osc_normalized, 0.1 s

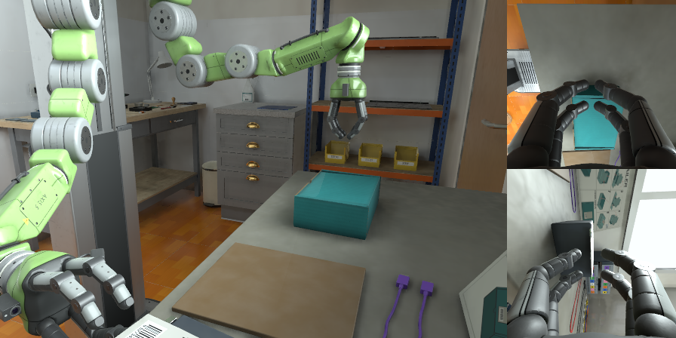R 521 -593 926, 99 -15 -4, 4 -1 100, 28, tips 19 -22 147, 18 22 147, -18 22 147, -18 -22 147. L 645 176 1020, 4 0 -100, 100 -2 4, 7, tips 19 12 147, 18 -12 147, -18 -12 147, -18 12 146. Base. Camera 783 -833 1189, -37 89 -27, 92 38 1

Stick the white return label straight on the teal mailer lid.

[0.043, -0.005, 0.002, 0.000, 0.000, 0.000, 0.68, 0.000, 0.000, 0.000, 0.000, 0.000, 0.000, 0.000, 0.000, 0.000, 0.000, 0.000, 0.000, 0.000, 0.002, 0.000, 0.000, 0.000, 0.000, 0.88, 0.000, 0.000, 0.000, 0.000, 0.000, 0.000, 0.000, 0.000, 0.000, 0.000, 0.000, 0.000, 0.000, 0.000, 0.000]
